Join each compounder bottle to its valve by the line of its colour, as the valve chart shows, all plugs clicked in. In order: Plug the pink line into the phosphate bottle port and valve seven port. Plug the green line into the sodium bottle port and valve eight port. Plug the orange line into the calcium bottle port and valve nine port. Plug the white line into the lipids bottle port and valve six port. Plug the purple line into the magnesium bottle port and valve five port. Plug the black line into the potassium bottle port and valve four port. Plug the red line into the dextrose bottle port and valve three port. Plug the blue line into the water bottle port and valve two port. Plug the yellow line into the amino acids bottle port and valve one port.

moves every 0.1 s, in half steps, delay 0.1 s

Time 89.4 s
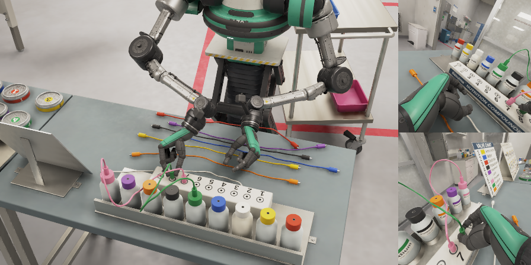C540 R469752500499573432400499501002t517535624i516557626m507545564r490543556l478541551e446709600 L514758513428550451443499582014t515473625i515432626m506457574r490460566l478461559e610737594

R503526501
hold
R504522501
R503510501
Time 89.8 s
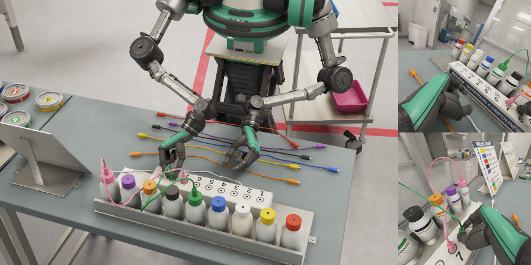C540 R469754500499573432400499501002t518535624i516557625m507545563r490543556l478541551e447709601 L514758513428550451443499582014t515473625i515432626m506457574r490460566l478461559e610737594

R503504501t500529487
R503498501
R503494501
hold
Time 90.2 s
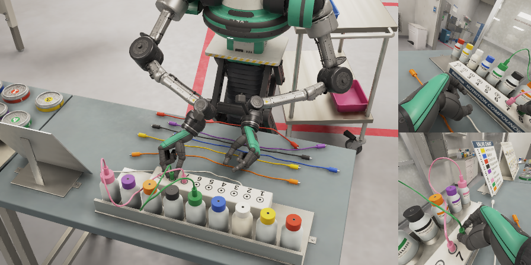C540 R469753500499574433400499501002t517534624i516557625m507545563r490543556l478541551e446709601 L514758513429550451443499582014t515473625i515432626m506457574r490460566l478461559e610737594

hold
hold
Rt500515495i503485494 L506496500501502491500t500501500
R501498502t501500500i500499500 L512494498502506482500
